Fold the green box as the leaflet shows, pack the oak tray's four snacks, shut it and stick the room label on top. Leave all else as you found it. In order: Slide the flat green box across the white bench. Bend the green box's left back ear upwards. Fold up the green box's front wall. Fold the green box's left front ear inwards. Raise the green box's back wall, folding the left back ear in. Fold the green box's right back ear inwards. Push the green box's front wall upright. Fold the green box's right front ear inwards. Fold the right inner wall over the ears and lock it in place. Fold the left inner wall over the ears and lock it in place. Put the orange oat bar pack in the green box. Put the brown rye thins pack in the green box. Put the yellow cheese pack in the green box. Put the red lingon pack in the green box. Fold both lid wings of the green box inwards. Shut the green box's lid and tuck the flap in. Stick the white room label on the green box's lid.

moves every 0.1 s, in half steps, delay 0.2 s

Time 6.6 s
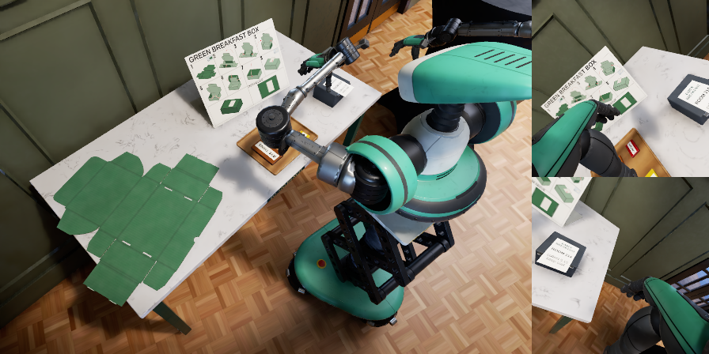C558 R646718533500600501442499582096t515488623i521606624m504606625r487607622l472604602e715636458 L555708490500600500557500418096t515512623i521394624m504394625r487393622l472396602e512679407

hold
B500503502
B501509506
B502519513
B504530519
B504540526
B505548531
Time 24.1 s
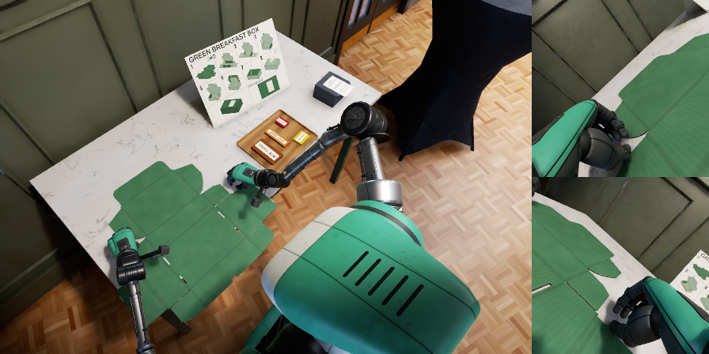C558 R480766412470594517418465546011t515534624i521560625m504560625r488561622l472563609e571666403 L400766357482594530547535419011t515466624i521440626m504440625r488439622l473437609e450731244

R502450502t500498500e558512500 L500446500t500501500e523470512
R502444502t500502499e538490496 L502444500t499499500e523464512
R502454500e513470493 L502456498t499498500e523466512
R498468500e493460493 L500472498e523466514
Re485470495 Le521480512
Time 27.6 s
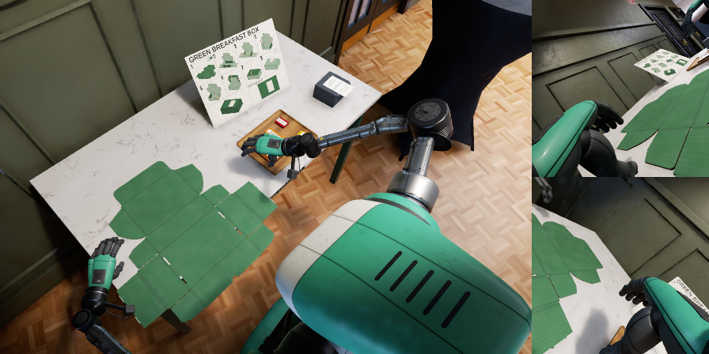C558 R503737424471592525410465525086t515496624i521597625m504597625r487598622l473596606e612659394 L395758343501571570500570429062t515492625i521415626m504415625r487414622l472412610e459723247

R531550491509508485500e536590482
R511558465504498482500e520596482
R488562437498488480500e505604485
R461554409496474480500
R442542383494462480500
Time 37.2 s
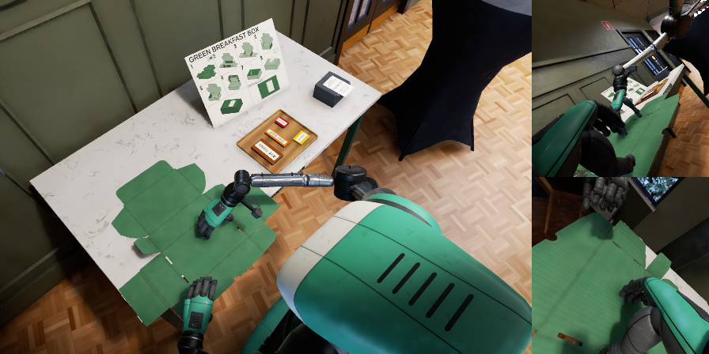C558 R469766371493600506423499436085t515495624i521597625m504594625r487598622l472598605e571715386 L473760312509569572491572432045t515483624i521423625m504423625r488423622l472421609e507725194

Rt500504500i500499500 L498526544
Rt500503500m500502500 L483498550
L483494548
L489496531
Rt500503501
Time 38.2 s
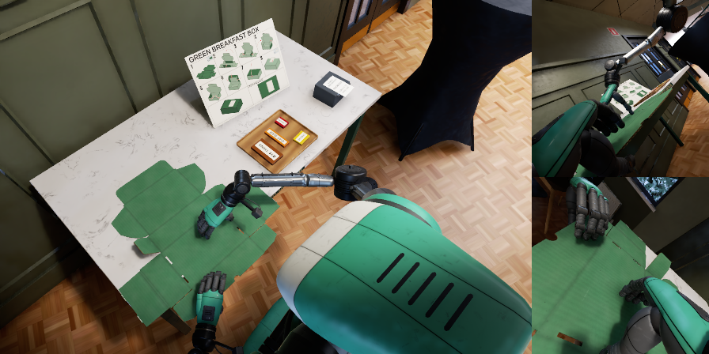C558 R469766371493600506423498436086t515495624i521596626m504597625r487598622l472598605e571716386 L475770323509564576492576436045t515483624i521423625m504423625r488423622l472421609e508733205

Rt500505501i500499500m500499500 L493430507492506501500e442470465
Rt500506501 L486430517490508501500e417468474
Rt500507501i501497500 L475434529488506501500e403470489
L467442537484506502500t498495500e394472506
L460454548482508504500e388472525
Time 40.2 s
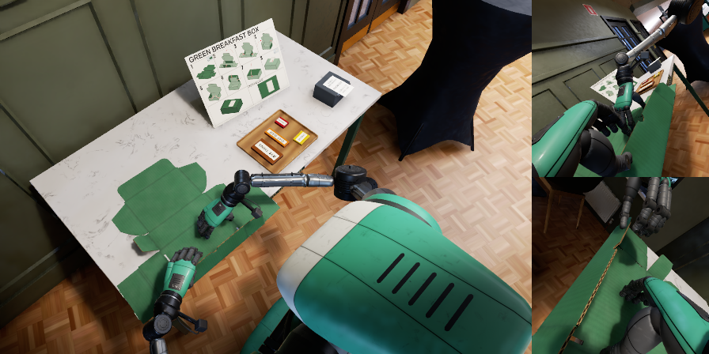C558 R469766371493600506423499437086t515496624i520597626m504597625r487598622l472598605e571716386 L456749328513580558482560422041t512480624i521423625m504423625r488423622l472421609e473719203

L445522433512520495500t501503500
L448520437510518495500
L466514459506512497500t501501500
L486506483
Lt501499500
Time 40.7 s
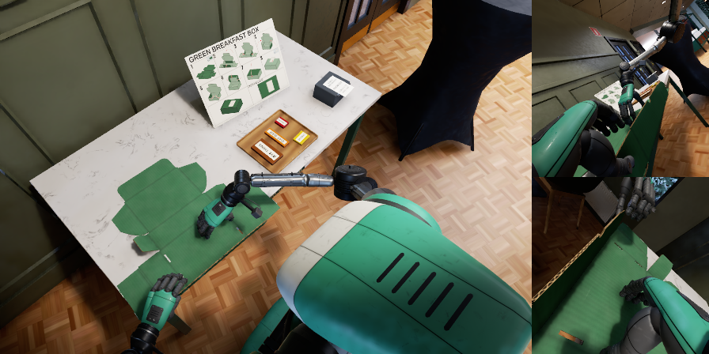C558 R468766371493600506423499437086t515495624i520597626m504597625r487598622l472598605e571716386 L445753311523574564475568431046t514484624i521423625m504423625r488423622l472421609e476722202

hold
hold
L480500520500502498500
L462498540500504498500
L455498555498504500500
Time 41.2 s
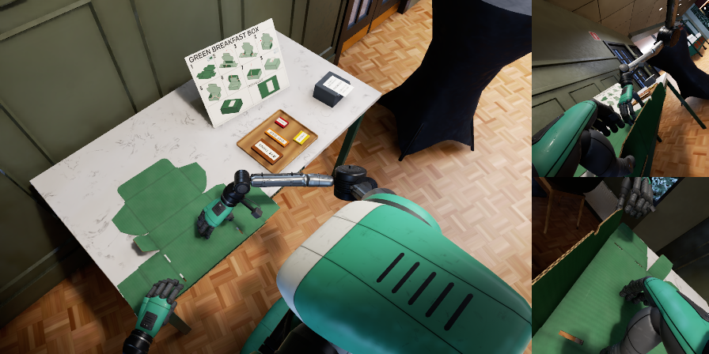C558 R468766371493600506423499437086t515495624i520597626m504597625r487598622l472598605e571716386 L444753310524573564474568431046t515484624i521423625m504423625r488423622l472421609e475722204

L463500558496504502500
L482498562488502505500t499499501e462496546
L502498566483500508500e465490534
L524496562479498508500e472486521
L541496554479500508500
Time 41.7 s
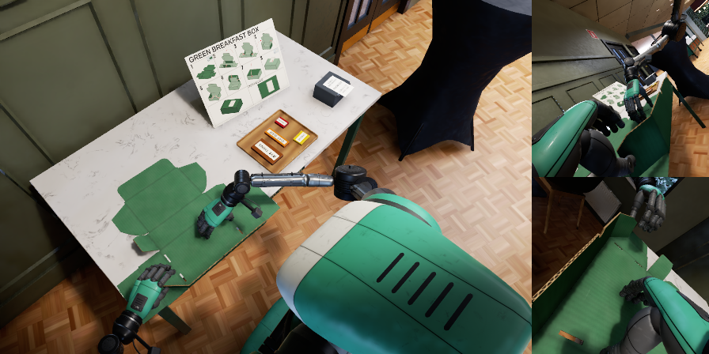C558 R468766371493600506423499437086t515495624i520597626m504597625r487598622l472598605e571715386 L437753324525577559470564429046t516484625i521423625m504423625r488423622l472421609e466723217

L555496545479500510500
L560502536477500510500t500498500
L561510526473500511500t500498499
L556516519469498513500t501499499
L549518509471498513500
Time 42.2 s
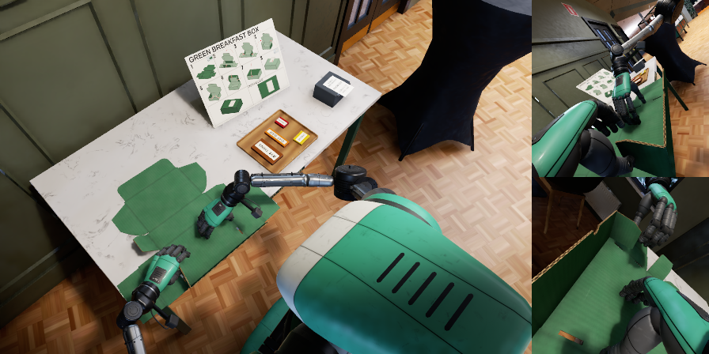C558 R468766371493600506423499437086t515495624i520597626m504597625r487598622l472598605e571715386 L449753335518589542466546418045t514483625i521423625m504423625r488423622l472421609e461720219

L541518504477498510500
L534520499480500506500t502501500
L524516498482502506500
L492498503484512506500
L456478506488524505500
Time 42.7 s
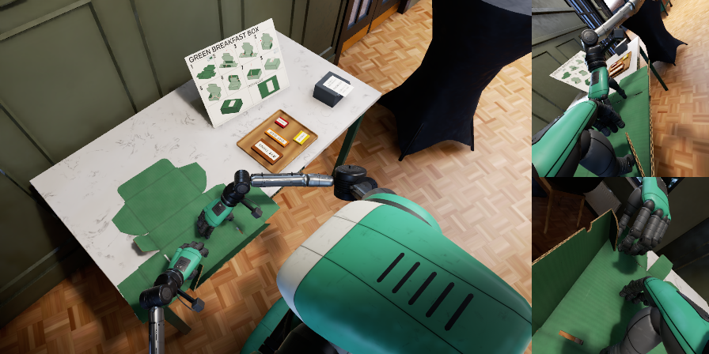C558 R468766371493600506423499437086t515495624i520597626m504597625r487598622l472598605e571715386 L460757335509597522463524410044t514482624i521423625m504423625r488423622l472421609e458718222

L438476498488532505500
L434484486487534507500
L433490492489530511500
L428488505491526515500t499500500
L430490519494522517500
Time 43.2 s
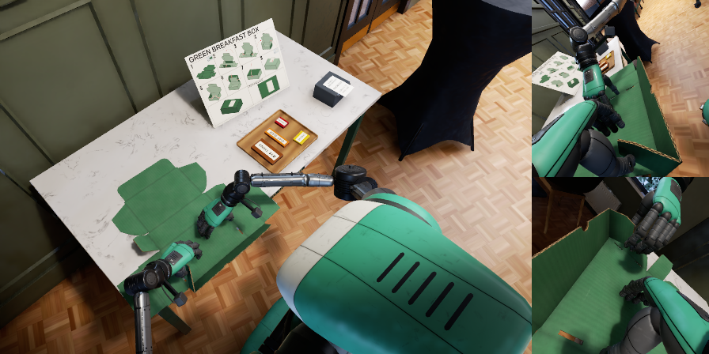C558 R468766371493600506423499437086t515495624i520597626m504597625r487598622l472598605e571715386 L449754333506599509442511419045t516483624i521423625m504423625r488423622l472421609e452713232

L430490525494518517500
L437496538497512512500
L443500552
L448506559502502504500
L448506561
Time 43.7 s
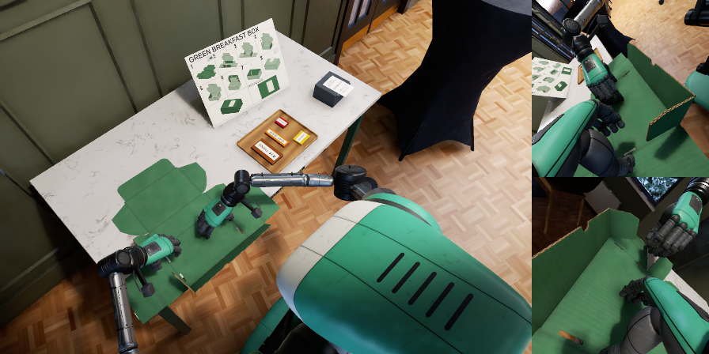C558 R468766371493600506423499437086t515495624i520597626m504597625r487598622l472598605e571715386 L432752339495600505429500429045t515483624i521423625m504423625r488423622l472421609e448708248

L448506559502500504500
L451504557502500502500
L467504537502500502500
hold
hold
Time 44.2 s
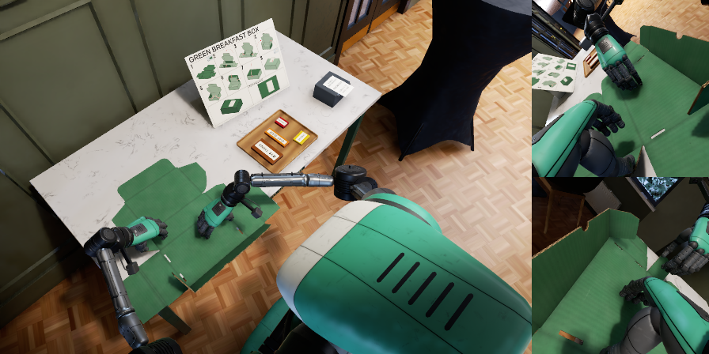C558 R468766371493600506423499437086t515495624i520597626m504597625r487598622l472598605e571715386 L419753353494600507429500430045t515483624i521423625m504423625r488423622l472421609e449701268

hold
L510498477511496493500
L517496452525492484500e495546404
L496504436530490479500e498544402
L465512447530490479500e503526445
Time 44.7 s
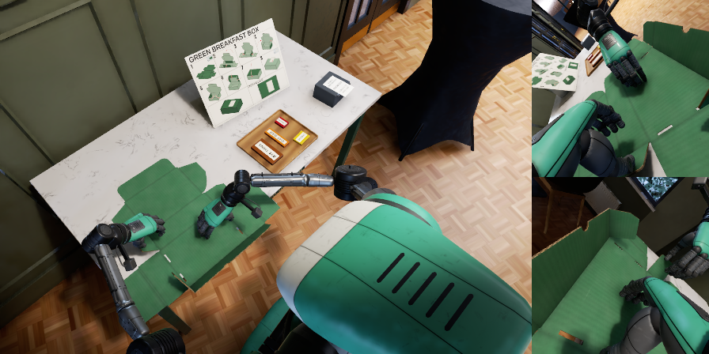C558 R468766371493600506423499437086t515496624i520597626m504597625r487598622l472598605e571715386 L420753351496599512430505429045t515483624i521423625m504423625r488423622l472421609e448706259

L446518487528490479500e505506510
L446518527526492479500e504480566
L469506551521494484500e502472584
L497494551511498491500e505480556
L521482548e507496525
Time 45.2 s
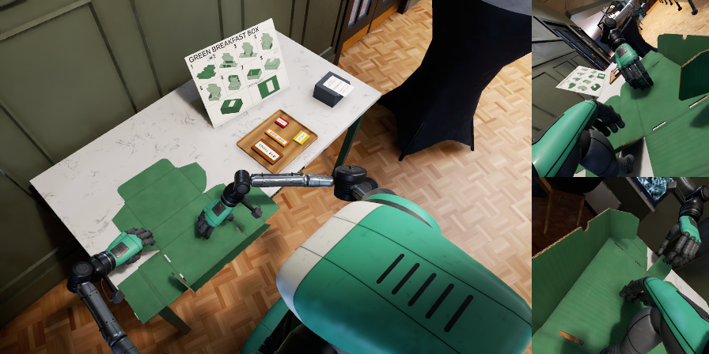C558 R468766371493600506423498437086t515495624i520597626m504597625r487598622l472598605e571715386 L412755348511592536439535429045t515483624i521423625m504423625r488423622l472421609e449706262

L531478549500500500500e507504511
L537484551e509510507
L543494550e511514509
L545508548e513514511
L542520544t500500501
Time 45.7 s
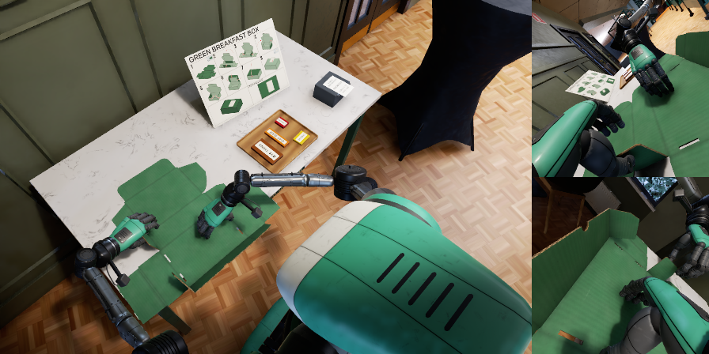C558 R468766371493600506423499437086t515495624i520597626m504597625r487598622l472598605e571716386 L419751360513591539441539430045t515483624i521423625m504423625r488423622l472421609e451707267

L538532538
L531540533t501499501
L522542524t501499500
L511536513
L505530506
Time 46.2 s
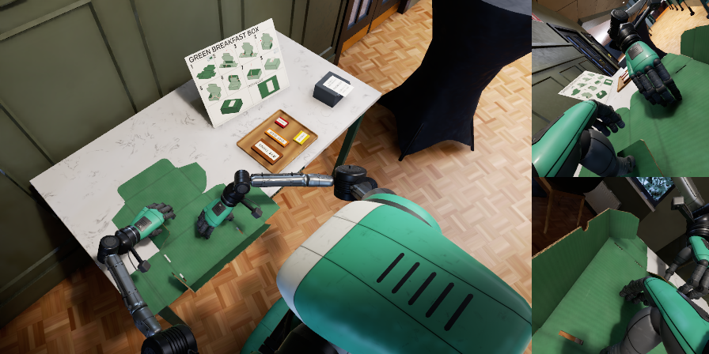C558 R468766371493600506423499437086t515495624i520597626m504597625r487598622l472598605e571716386 L428757369513591539441539429046t515484625i521423625m504423625r488423622l472421609e455709272

L500528504
L500524504
hold
L496498498t500501500
L489466493
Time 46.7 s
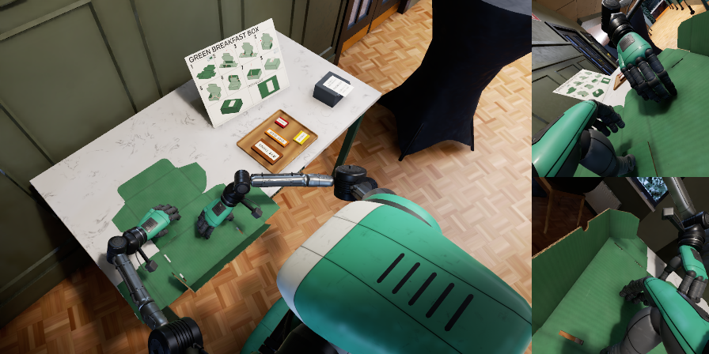C558 R469767371493600506423499437086t514495624i520597625m504597625r487598622l472598605e571716386 L430762370513591539441539430044t515482624i521423625m504423625r488423622l472421609e457709274

L476442478494498503500
L466442459483496512500
L465464449474500519500t500501500
L469488455468508521500
L474502464468516521500
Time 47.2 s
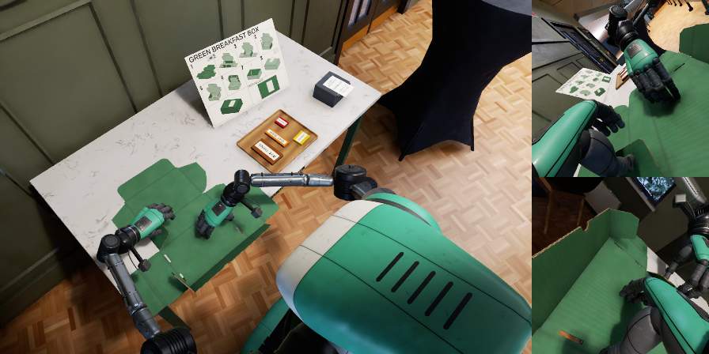C558 R468766371493600506423499437086t515495624i520597625m504597625r487598622l472598605e571716386 L425753364507594532440530426045t515483624i521423625m504423625r488423622l472421609e452708265

L477508466468518521500
L483506472473514517500
L490504485485508508500
hold
hold
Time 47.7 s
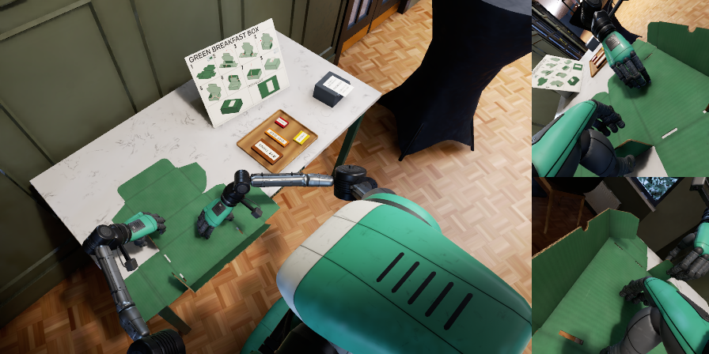C558 R468766371493600506423499437086t515495624i520597625m504597625r487598622l472598605e571716386 L419753354493599508429501430045t515483624i521423625m504423625r488423622l472421609e449702268

hold
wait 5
L498504504t500495500i500505500m500505500r500505500l500505500
hold
Lt500495500i500505500m500505500r500506500l500505500
L498500502t500496500i500505500m500505500r500506500l500505500
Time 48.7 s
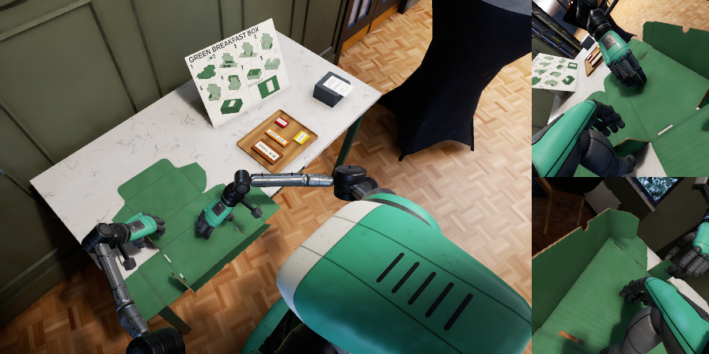C558 R468766371493600506423499437086t515495624i520597626m504597625r487598622l472598605e571716386 L419753354493599508428500430041t515481624i521426625m504425625r488425622l472423609e449701269

Lt500496500i500505500m500505500r500506500l500505500
Lt500496500i500505500m500505500r500506500l500505500
Lt500496500i500505500m500505500r500506500l500505500
Lt500496500i500505500m500505500r500506500l500505500
Lt499496500i500505500m500505500r500506500l500505500
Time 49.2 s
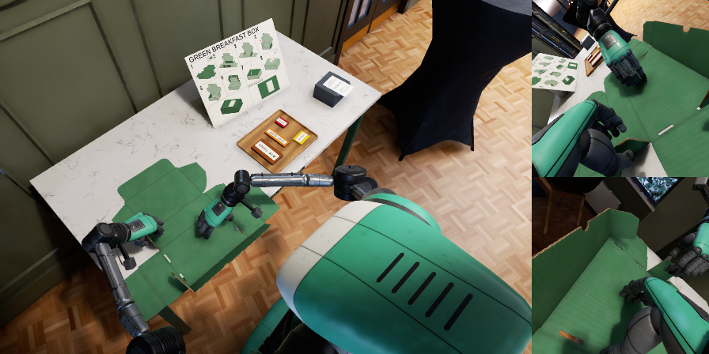C558 R468766371493600506423499437086t515495624i520597626m504597625r487598622l472598605e571716386 L419753354493599508428500430027t516475624i521434625m504433625r488434622l472431609e449701269

Lt499495500i500505500m500505500r500506500l500505500
Lt500495500i500505500m500505500r500506500l500505500
Lt500495500i500506500m500505500r500506499l500505500
Lt500495500i500506500m500505500r500506499l500505500
Lt500495500i500506500m500505500r500505500l500505500
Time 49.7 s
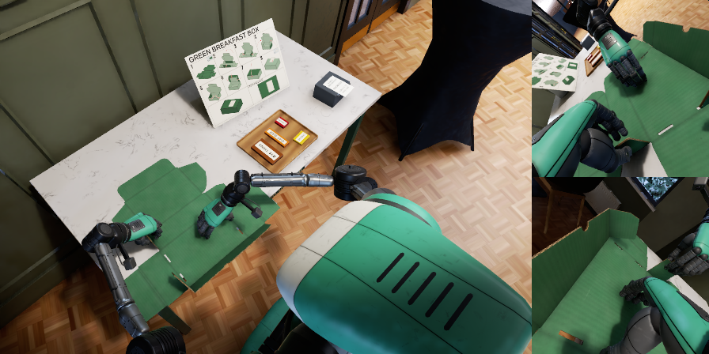C558 R468766371493600506423499437086t515495624i520597626m504597625r487598622l472598605e571716386 L419753354493599508428500430012t515468624i521441626m504441625r488443622l472439609e449701268

Lt500495500i500506500m500505500l500505500
L500502500t500494500m500505500l500504500
L507500491504500502500t501487495i499507497m500503498r500503499l501506500
L514498481508500503500t503474488i499513493m500505496r501505498e491520445
L519500472508500503500t506464480i498519490m501508494r501507497
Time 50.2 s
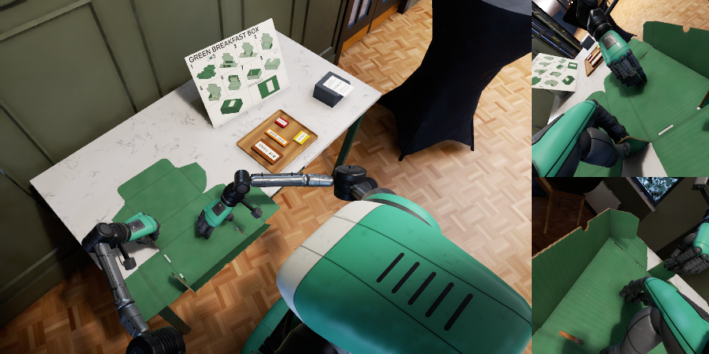C558 R468766371493600506423499437086t515495624i520597626m504597625r487598622l472598605e571716386 L419753354493599508428500430000t515464625i521448626m504448626r487448622l472446609e449702267

L523502472508500503500t505466481
L524504474510500503500t505466482i497520490m501509496l500501500
R504522504 L524508476510500503500i497521490
L522514476508502501500
L522522474506502501500i497521489
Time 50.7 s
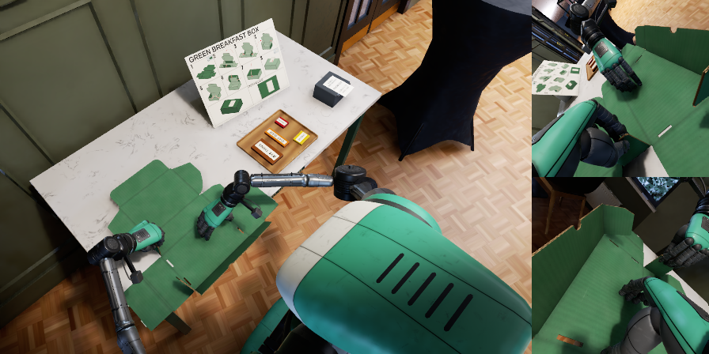C558 R468767370493600506423499436087t513495624i522598625m504597625r487598622l472598605e571715386 L424753348489598517428504430000t515460623i522448625m505449624r487449622l473451609e448708251

L520530474506502501500
L520538474506502501500
L518548474506502501500i498521490l500502499
L516560474504502500500
L514570475504502500500
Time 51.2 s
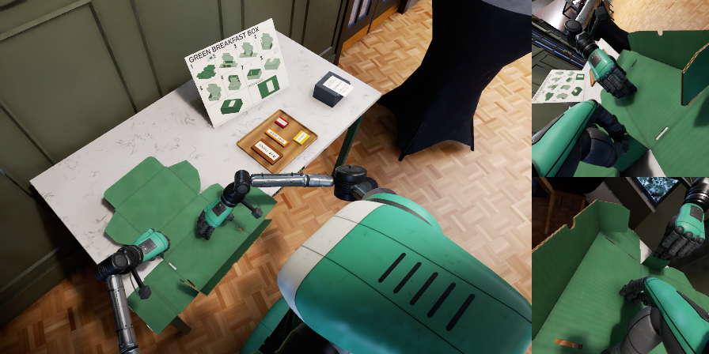C558 R469767371493600506423499436088t513495624i521598625m505597625r487598622l472598605e571715386 L428753343486595527427508432000t514460623i521448626m505449624r487450621l472450610e450712240

L510578477502500498500
L503568486
hold
L493554495
hold
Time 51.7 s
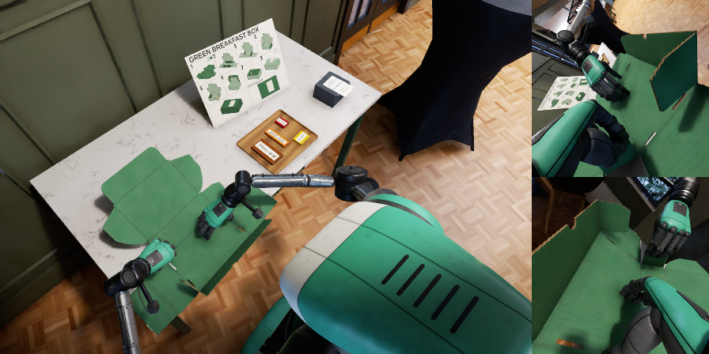C558 R469767370493600507423499436087t511496624i520599625m504597625r487598622l472598605e571716386 L432757340484593534426511433000t512459623i520447626m505448625r487449622l470449610e452714234

hold
hold
R500518504496500500500 L496530500490498501500
R500516504494500503500 L498512504486498503500
L491506513484500498500
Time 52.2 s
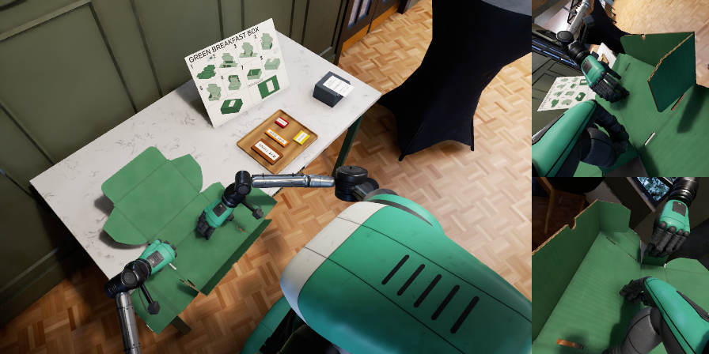C558 R469767370493600507423499436087t511496624i520599625m504597625r487598622l472598605e571716386 L432757339483593534426511433000t512459623i520447626m505448625r487449622l471449610e452714234

R502516504 L484504518483502490500
Rt502502501m500501500 L476504522481506486500
Rt503502501 L472504527478508484500
L471502529476508482500
L471502531476508482500
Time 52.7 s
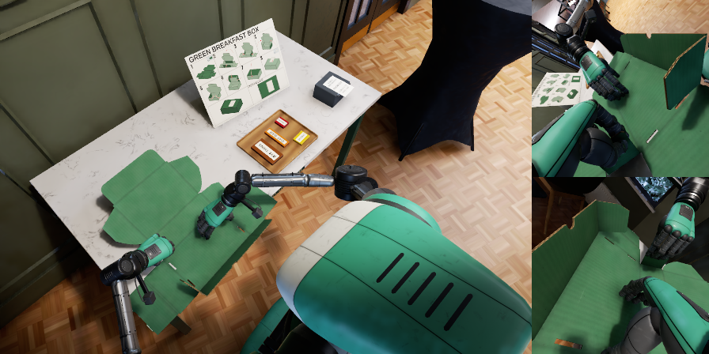C558 R469766371492600506423498436087t513495624i521597626m504597625r487598622l472598605e572716386 L429756342488597521425505434000t513459623i520446626m506448625r487450622l471451609e449711246

Rt504502501 L473502531479506486500
Rt505502501 L478500526483506490500t504468482l501500500
Rt505503501
R504516502
Rt505504501 L498502502500500500500
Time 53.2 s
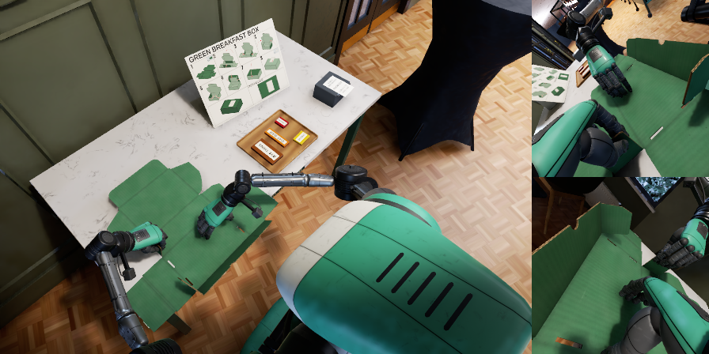C558 R469766371492600506423498436088t513495624i521597626m504597625r487598622l472598605e572715386 L424755348502600504421504438000t514459623i520446626m506448625r487451622l472451609e449702267

hold
hold
hold
R504520500498500500500t505505502 L498500500t501483493i499512495m499505497r501502499
R504522500500500498500 Lt500499500i500501500m500501500r500501500
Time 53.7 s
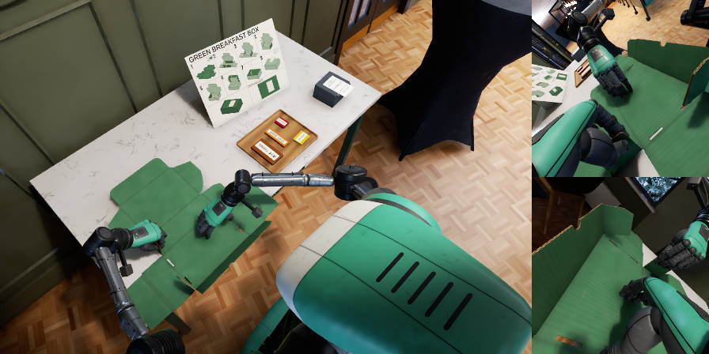C558 R469766371493600506423498436087t514495624i521597626m504597625r487598622l472598605e572715386 L424755348502600503421504438000t514459623i520446626m506448625r487451622l472451609e449702267

R504526500500500498500t505505501 Lt500501500i500499500m500499500r500499500l500499500
R504528500500500496500 L496500502500498502500t500501500i500498500m501498500r500498500l500498500
Rt505505500 L490498505498490502500t500501499i500498499m501498499r500497500l500497500
L487494507498480504500t500502500i500497500m501497500r500497500l500496500
R504528498 L485492512498474504500t501509500i500491499m500491500r500492499l500490500
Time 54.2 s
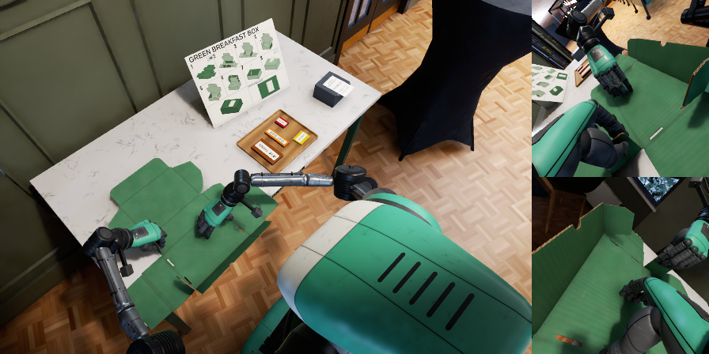C558 R469766371493600506423499436087t515495624i521598625m504598625r487598622l472598605e571715386 L423755348501600503423503436002t514462623i520444626m506446625r487448622l472449609e449702266

Rm500500501 L485492510498474504500t501509501i500492500m499492500r500492499l500487500
Rt505506501 L489496507500484502500t501505501i501495499m498494500r500491500l500490500
Lr500494501l500493500
Ll500497500
Rt505507502 L496502502500500500500
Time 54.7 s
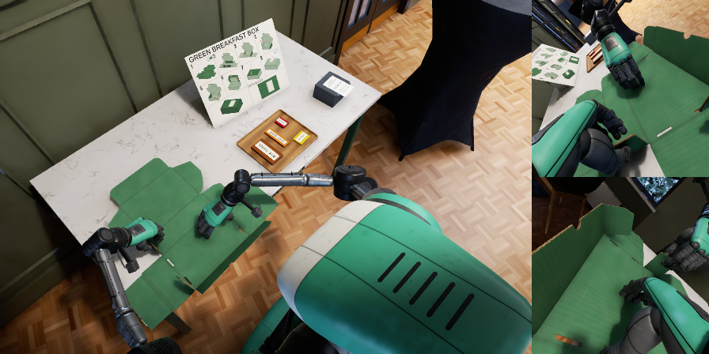C558 R468767371493600506423499436088t515495624i521597625m504597625r487598622l472598605e571715386 L421753350498600503434500425018t515470624i521436625m504437625r487438621l472436609e448703263

Rt505508502m499500501
Lt501487499i500511498m500512496r500494500l500495500
Ri501500500
Rm500501501 Li500511498m500512496
Rt505509502 Lt501494498i499508497m501508496
Lt501491497i499512496m501512494
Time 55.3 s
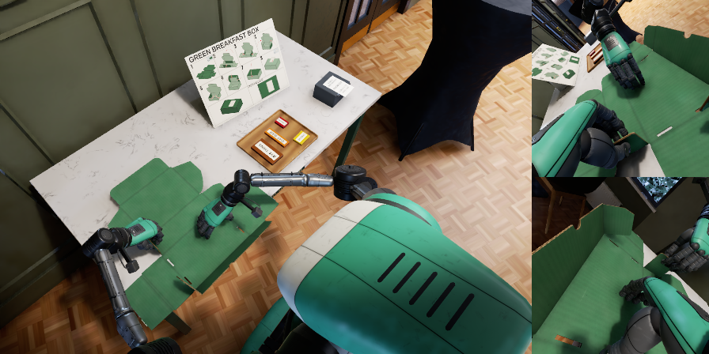C558 R468766371493600506423499436087t515495624i521597625m504597625r487598622l472598605e571715386 L421753350497600503434500425000t515461624i521446624m504446623r487431622l472430609e448703263

Rt505509501 Lt502486495i499513494m501513492
Rt505510501 Lt502481493i499513493m500513491
Lt503475490i498514492m501513491
Rm499501501 Lt503471488m501513491
Lt503470487
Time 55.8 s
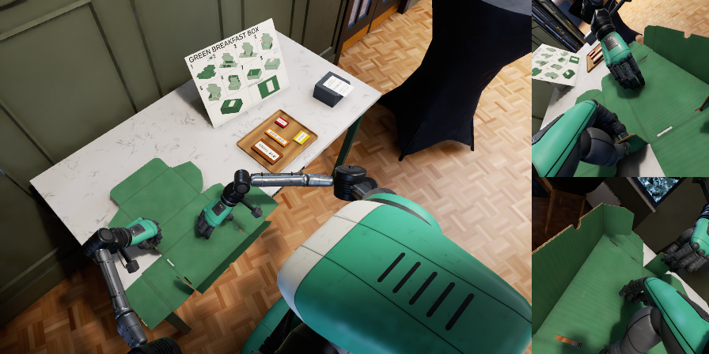C558 R468766371493600506423499436087t515495624i521597625m504597625r487598622l472598605e571715386 L421753350497600503434500425000t516463625i522451622m504451621r487431622l472429609e448703263

hold
Rt505511501
hold
L500500500
Rt505511502i501499500 L507502493507500505500
L515502485511498511500e494520438
Rm498501501 L520504476517498514500
L525506471519500514500
Rt503508501 L527512471519502514500
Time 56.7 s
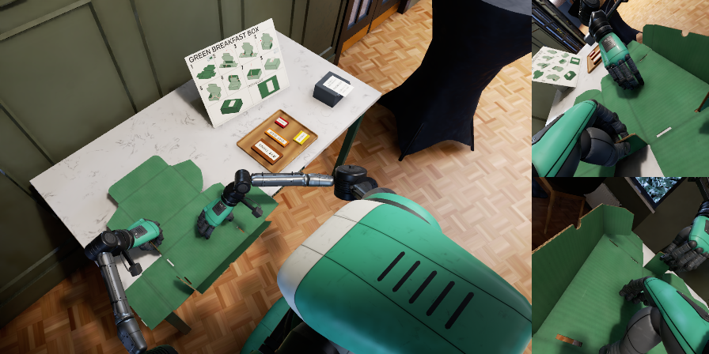C558 R468767371492600506423498436085t516498625i521598625m504598625r487598622l472598605e571715386 L423753348492599508434500425000t515463625i522451622m504451621r487431622l472429609e447706253

L527516471520502516500t500489496i498503498m500502499
L527522471520502516500t502483494i498504497m500503498
L525526471517502514500t503478491i498506496m501504498
Rt502507501 L516522480511502507500t506473489i498509495m501507497
Ri501498501 Lt509470486i499512494m501510496
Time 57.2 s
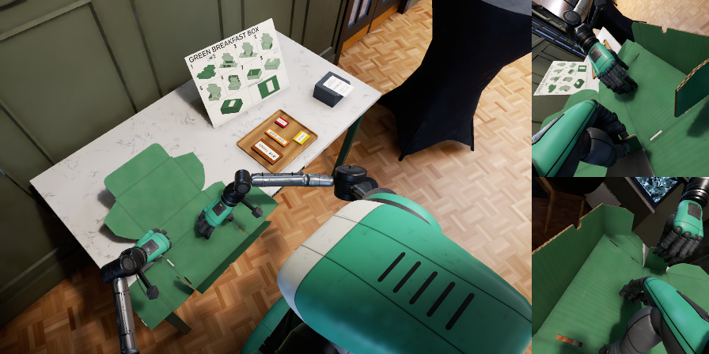C558 R469767371492600506423498436085t516498625i521598625m504597625r487598622l472598605e571716386 L429753342477594526433505426000t512462624i521450622m504449621r487431622l472429609e450712234

Rm499501501 Lt510470486i500512495
hold
Rt502506501
hold
hold
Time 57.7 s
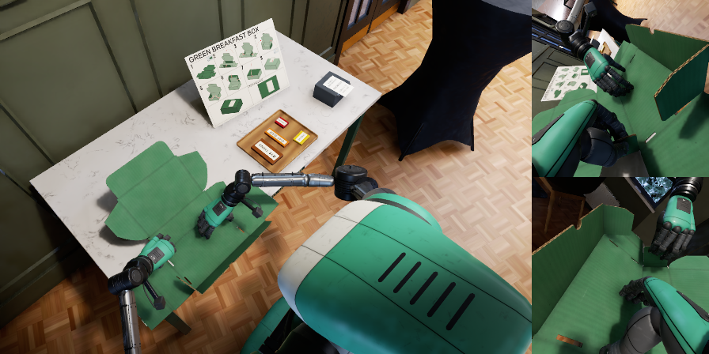C558 R469767371492600506423498436085t516498625i521598626m504597625r487598622l472598605e571716386 L430754341475592530433506426000t513461624i521449623m508449622r487431622l472429609e451712232

L505518493498500496500
Rt502505501 L513526487497500494500
L516534482497500492500
Rm500501501 L512538483497502492500
L509540487497502492500
